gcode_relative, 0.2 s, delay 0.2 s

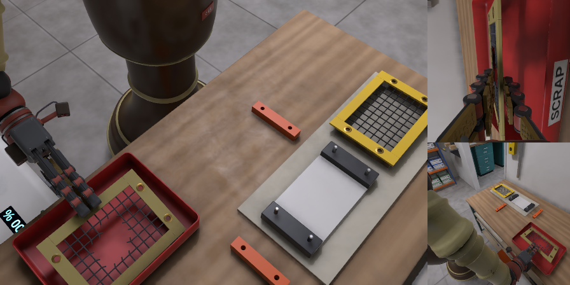R 337 -640 868, 86 -18 -48, -47 9 -88, 13. Base. Camera 720 -803 1580, -29 47 -83, 85 53 0

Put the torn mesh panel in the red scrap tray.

G91 G1 X0.0 Y-0.8 Z-6.8 A1.9 B7.6 C0.0 S34.7
